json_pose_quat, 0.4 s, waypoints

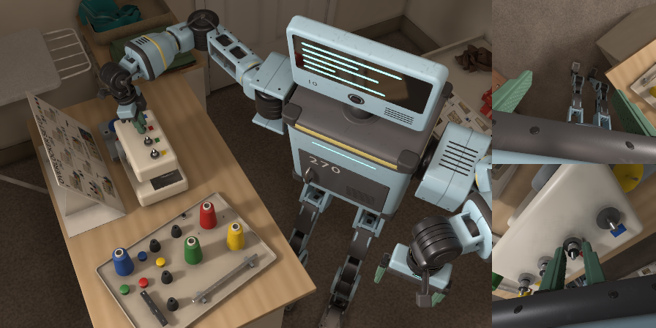R 178 -638 226, -9 19 -98, -89 -45 -1, 23. L 388 254 406, 1 -1 -100, 7 -100 1, 110. Base. Camera 961 176 1430, -54 -30 -79, -50 87 1
{"right": {"position": [0.178, -0.638, 0.226], "rotation": [0.058, -0.846, 0.522, 0.089], "gripper": 0.023}, "left": {"position": [0.388, 0.254, 0.406], "rotation": [0.006, 0.999, 0.034, 0.003], "gripper": 0.110}, "base": [0.000, 0.000, 0.000]}

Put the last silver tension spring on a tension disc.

{"right": {"position": [0.183, -0.627, 0.264], "rotation": [0.059, -0.840, 0.533, 0.087]}}
